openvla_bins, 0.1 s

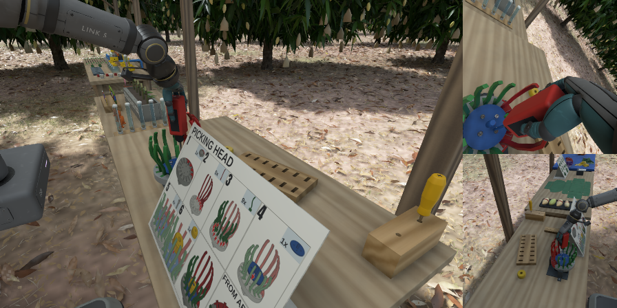R -153 -112 708, 4 89 45, 24 -45 86, 35, tips 14 14 105, 20 62 105, 5 62 105. Base. Camera 479, 0 -89 -46

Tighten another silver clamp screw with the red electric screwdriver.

128 128 128 128 128 128 65 128 128 128 128 128 128 128 128 128 128 128 128
